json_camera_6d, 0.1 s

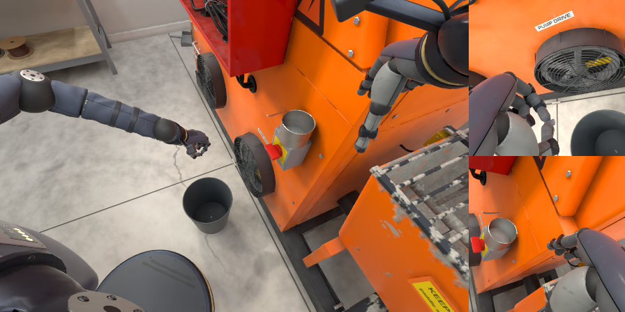R 192 -62 330, -2 56 83, 37 -77 53, 96, tips 15 -12 123, 21 106 124, 4 106 125, -13 107 122, -28 104 102. L -131 -6 876, 0 63 77, -69 56 -46, 0, tips 18 -36 106, 19 -54 108, 7 -44 67, -10 -41 60, -22 -40 55. Camera 1406, 2 -56 -83
{"right": {"position": [0.192, -0.062, 0.330], "rotation": [-0.930, -0.312, 0.193, 0.367, -0.767, 0.526], "gripper": 0.096, "thumb": [0.015, -0.012, 0.123], "index": [0.021, 0.106, 0.124], "middle": [0.004, 0.106, 0.125], "ring": [-0.013, 0.107, 0.122], "little": [-0.028, 0.104, 0.102]}, "left": {"position": [-0.131, -0.006, 0.876], "rotation": [0.728, 0.531, -0.433, -0.685, 0.563, -0.462], "gripper": 0.000, "thumb": [0.018, -0.036, 0.106], "index": [0.019, -0.054, 0.108], "middle": [0.007, -0.044, 0.067], "ring": [-0.010, -0.041, 0.060], "little": [-0.022, -0.040, 0.055]}}

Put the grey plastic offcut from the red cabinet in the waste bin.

{"right": {"position": [0.192, -0.062, 0.329], "rotation": [-0.930, -0.313, 0.193, 0.367, -0.767, 0.527], "gripper": 0.096, "thumb": [0.015, -0.012, 0.123], "index": [0.021, 0.106, 0.124], "middle": [0.004, 0.106, 0.125], "ring": [-0.013, 0.107, 0.122], "little": [-0.028, 0.104, 0.102]}, "left": {"position": [-0.137, 0.030, 0.913], "rotation": [0.732, 0.538, -0.418, -0.681, 0.560, -0.472], "gripper": 0.000, "thumb": [0.018, -0.038, 0.104], "index": [0.019, -0.052, 0.107], "middle": [0.007, -0.044, 0.068], "ring": [-0.011, -0.041, 0.060], "little": [-0.021, -0.040, 0.055]}}
